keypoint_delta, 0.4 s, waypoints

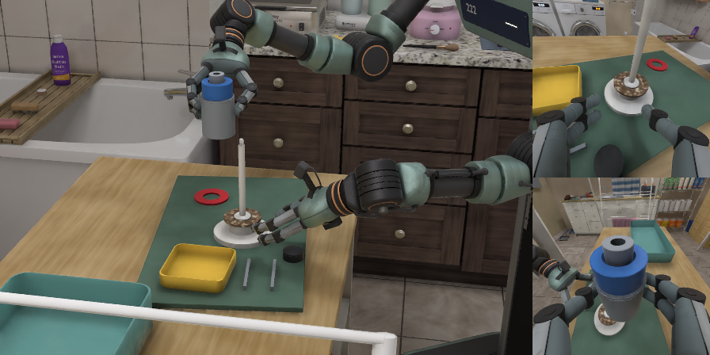R -87 512 1402, -9 47 -88, -100 0 10, 54, tips 0 -36 145, 12 35 146, -12 35 146. L 9 695 1305, -73 53 44, 49 -4 87, 55, tips 0 37 145, 12 -36 147, -12 -35 146. Base. Camera 757, 0 42 91, 100 0 0

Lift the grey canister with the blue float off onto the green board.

R453627530447500497482500514t500517496i500485497m500486497 L497524486524472535488442554t500500500i500499500m500500500 B500500500
